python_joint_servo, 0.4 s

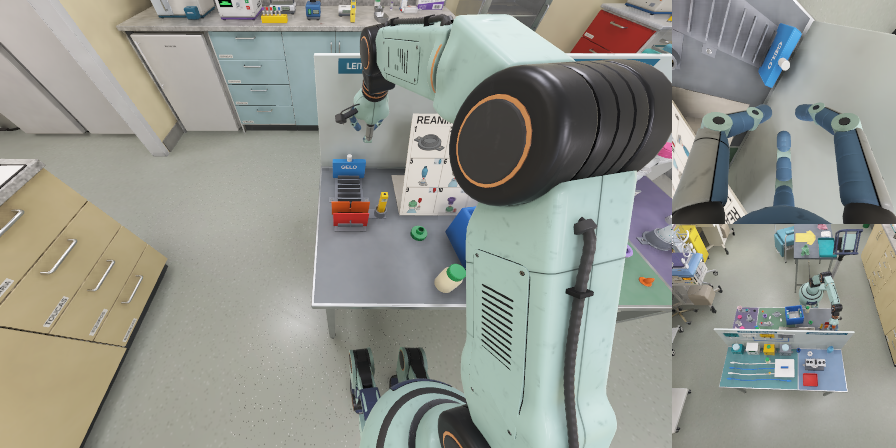R joints -10 24 68 -9 53 16, 649 89 213, 41 -2 -91, 91 -4 41, 32, tips 0 -24 146, 21 12 147, -21 12 146. Torso joints 174. Base. Head -3 55. Camera 51 206 593, 57 -3 -82, -5 -100 0
arm.servo_j([-0.176, 0.425, 1.188, -0.149, 0.929, 0.273])
arm.gripper.move(0.032)
arm.move_thumb(0.000, -0.024, 0.146)
arm.move_index(0.021, 0.012, 0.147)
arm.move_middle(-0.021, 0.012, 0.146)
torso.move(0.174)
base.move(0.000, 0.000, 0.000)
head.move(-0.050, 0.958)

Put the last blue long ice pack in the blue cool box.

arm.servo_j([-0.229, 0.579, 1.098, -0.198, 0.881, 0.373])
arm.move_thumb(0.000, -0.025, 0.146)
arm.move_middle(-0.020, 0.012, 0.146)
